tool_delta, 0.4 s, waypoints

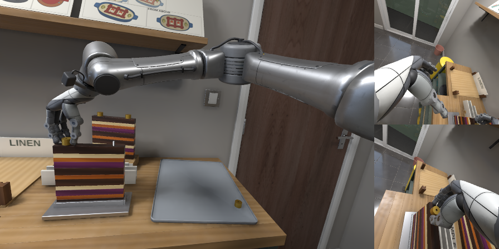R -313 170 461, 1 100 1, -96 1 28, 31, tips 15 28 134, 25 74 135, 7 75 135, -11 75 131. L -370 15 163, -12 59 80, 86 -33 38, 104, tips 9 10 133, 25 -112 135, 7 -113 135, -11 -113 131. Base. Camera 386, 2 21 98, 100 -9 0

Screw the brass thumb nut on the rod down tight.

R498502499499501414498t500500500i500498500m500498500r500498500 L500499500500500500500 B500500500
